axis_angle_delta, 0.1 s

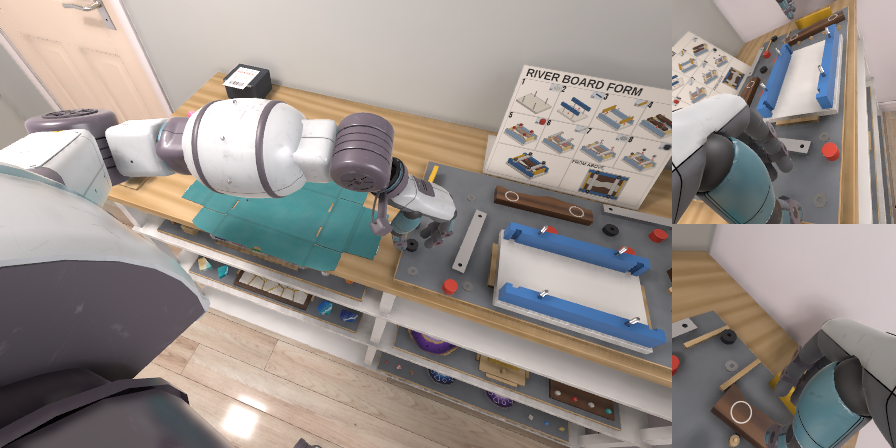R 745 -425 130, 1 0 -100, 54 -84 0, 33, tips 22 31 153, 30 85 155, 6 85 155. L 481 100 146, 0 0 -100, -71 70 0, 33, tips 21 -32 153, 30 -85 155, 6 -85 154. Base. Camera 109 40 675, 49 32 -81, 55 -84 0

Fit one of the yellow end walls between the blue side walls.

right position: 0.5 -3.5 -0.9; rotation: -0.02 0.03 -1.00 10.0; gripper: 3.4; thumb: 0.0 0.0 0.0; index: 0.0 0.0 0.0; middle: 0.0 -0.1 0.0
left position: 0.0 0.0 0.0; gripper: 3.3; thumb: 0.0 0.0 0.0; index: 0.0 0.0 0.0; middle: 0.0 0.0 0.0
base: 0.0 0.0 0.0
